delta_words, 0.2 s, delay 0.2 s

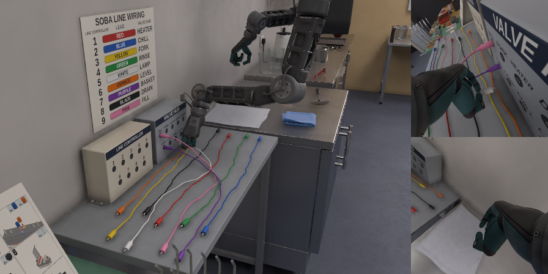R 177 407 1867, 20 98 -5, -95 21 22, 4, tips 17 33 106, 18 61 108, 6 43 74, -10 40 66. L -72 632 1405, -11 97 21, 27 -18 95, 0, tips 17 -37 105, 20 -53 107, 6 -45 63, -10 -42 56. Base. Camera 672, 0 39 92, 100 0 0

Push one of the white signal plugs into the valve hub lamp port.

R right 0 open 1t500500500i499500500m500500500r500500500 L left 8 up 1 away 3t502490494i501511494m500500500r500501500 B500500500
